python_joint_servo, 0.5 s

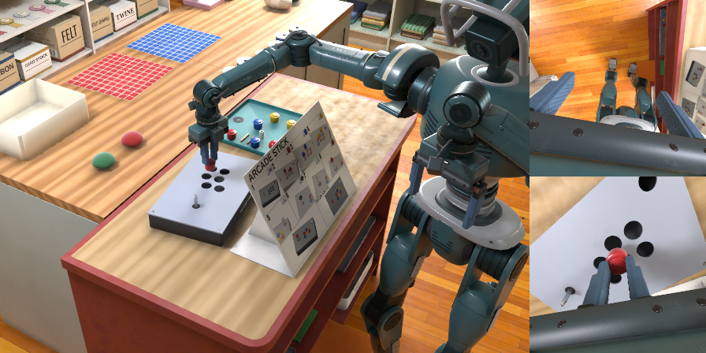R joints 71 82 -84 78 -90 77 -103, 399 -578 123, 0 0 -100, -99 -15 0, 22. L joints 111 38 -75 103 -66 113 -108, 389 149 426, 0 0 -100, 0 -100 0, 110. Torso joints 500. Base. Camera 1182 581 1114, -52 -61 -60, -77 64 2
right.servo_j([1.243, 1.436, -1.463, 1.355, -1.569, 1.350, -1.802])
right.gripper.move(0.022)
left.servo_j([1.934, 0.661, -1.303, 1.797, -1.153, 1.965, -1.881])
left.gripper.move(0.110)
torso.move(0.500)
base.move(0.000, 0.000, 0.000)

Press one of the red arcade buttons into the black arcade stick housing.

right.servo_j([1.230, 1.341, -1.462, 1.330, -1.595, 1.328, -1.730])
right.gripper.move(0.013)
